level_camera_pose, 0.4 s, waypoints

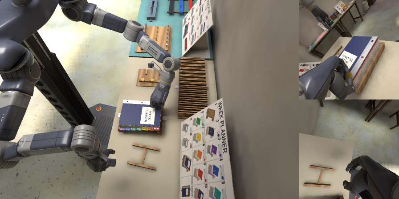R -196 770 226, 34 82 46, -48 57 -66, 29, tips 14 25 124, 23 68 126, 7 69 125, -10 40 66, -22 39 59. L 0 864 539, 0 100 1, 54 0 84, 8, tips 18 -30 107, 18 -62 108, 6 -45 63, -10 -43 56, -22 -42 51. Base. Camera 956, -4 84 55, 100 5 0
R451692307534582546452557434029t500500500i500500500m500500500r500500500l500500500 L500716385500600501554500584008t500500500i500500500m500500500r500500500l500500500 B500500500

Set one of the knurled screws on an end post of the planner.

Rr500500499 L500717385500600500554500584000t500495498i501509496l501501501
